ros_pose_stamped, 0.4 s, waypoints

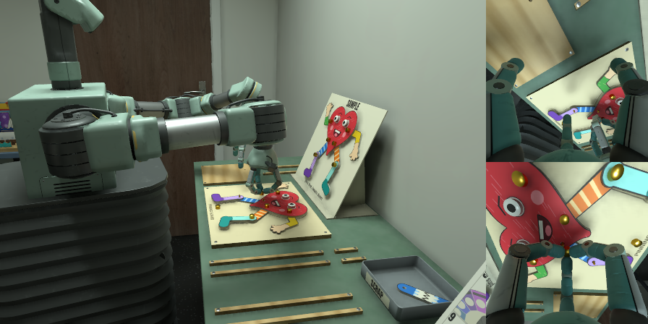R 523 24 40, -1 0 -100, -80 60 1, 9, tips 0 -13 132, 11 6 132, -11 6 132. L 555 211 95, 0 0 -100, 98 -21 0, 142, tips 0 79 146, 68 -39 147, -68 -39 147. Base. Camera 118 -885 477, 33 89 -32, 94 -35 0
right_pose: {position: {x: 0.5234, y: 0.0243, z: 0.0396}, orientation: {x: 0.447, y: -0.894, z: -0.004, w: 0.004}}
right_gripper: {position: 0.0093}
right_thumb: {thumb_x: 0.0000, thumb_y: -0.0125, thumb_z: 0.1321}
right_index: {index_x: 0.0109, index_y: 0.0063, index_z: 0.1320}
right_middle: {middle_x: -0.0111, middle_y: 0.0062, middle_z: 0.1320}
left_pose: {position: {x: 0.5547, y: 0.2110, z: 0.0953}, orientation: {x: 0.778, y: 0.628, z: 0.001, w: 0.000}}
left_gripper: {position: 0.1418}
left_thumb: {thumb_x: 0.0000, thumb_y: 0.0791, thumb_z: 0.1464}
left_index: {index_x: 0.0683, index_y: -0.0394, index_z: 0.1467}
left_middle: {middle_x: -0.0683, middle_y: -0.0391, middle_z: 0.1466}
base: {forward: 0.0000, left: 0.0000, turn_left: 0.000}

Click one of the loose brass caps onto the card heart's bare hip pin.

right_pose: {position: {x: 0.5318, y: 0.0253, z: 0.0374}, orientation: {x: 0.447, y: -0.894, z: -0.003, w: 0.001}}
right_gripper: {position: 0.0000}
right_thumb: {thumb_x: 0.0000, thumb_y: -0.0105, thumb_z: 0.1310}
right_index: {index_x: 0.0080, index_y: 0.0045, index_z: 0.1301}
right_middle: {middle_x: -0.0074, middle_y: 0.0038, middle_z: 0.1292}
left_pose: {position: {x: 0.5544, y: 0.2107, z: 0.0956}, orientation: {x: 0.778, y: 0.628, z: 0.001, w: 0.000}}
left_gripper: {position: 0.1421}
left_thumb: {thumb_x: 0.0000, thumb_y: 0.0790, thumb_z: 0.1464}
left_index: {index_x: 0.0685, index_y: -0.0390, index_z: 0.1465}
left_middle: {middle_x: -0.0683, middle_y: -0.0394, middle_z: 0.1471}
